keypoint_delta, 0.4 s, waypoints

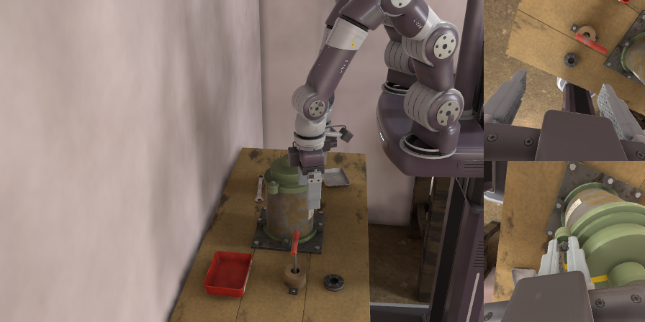R 184 759 1306, 0 100 0, -94 0 -33, 12. L 126 655 1024, 1 100 0, -9 0 100, 94. Base. Camera 1728, -2 48 87, 100 5 0

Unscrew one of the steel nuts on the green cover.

R502500499477499508522499492 L500500500500500499500500499 B500500500
